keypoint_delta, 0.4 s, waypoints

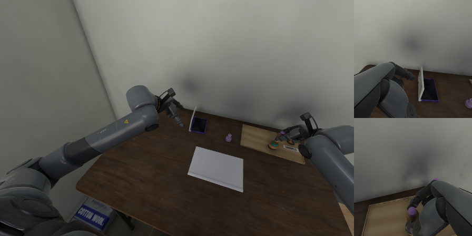R 442 466 411, -43 80 41, 79 11 60, 7, tips 13 29 123, 25 62 124, 6 44 69, -13 40 61. L 16 398 462, 61 79 -3, 5 -8 -100, 65, tips 17 9 123, 29 -101 125, 6 -44 75, -13 -40 67. Base. Head 21 41. Camera 552, 0 66 75, 100 0 0

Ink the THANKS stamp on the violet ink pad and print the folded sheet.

R500488500506501505494499496t509530488i498471486m500500496r500501496 L500500500500500496500500505t501499500i500500500m500500500r500500500 B500500500 E501500
